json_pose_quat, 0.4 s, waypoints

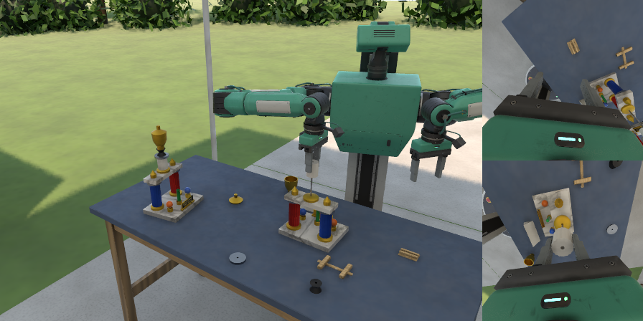R 504 -167 280, 1 0 -100, 94 -33 1, 39. L 462 184 272, 0 0 -100, 53 -85 0, 78. Base. Camera 1739 16 869, -86 -30 -42, -32 95 -3
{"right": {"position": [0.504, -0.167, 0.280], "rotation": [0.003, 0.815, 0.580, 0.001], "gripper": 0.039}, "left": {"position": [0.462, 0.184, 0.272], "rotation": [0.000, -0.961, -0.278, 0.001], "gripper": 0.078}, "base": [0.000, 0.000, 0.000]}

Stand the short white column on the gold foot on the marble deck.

{"right": {"position": [0.504, -0.167, 0.219], "rotation": [0.002, 0.815, 0.579, 0.002], "gripper": 0.000}}
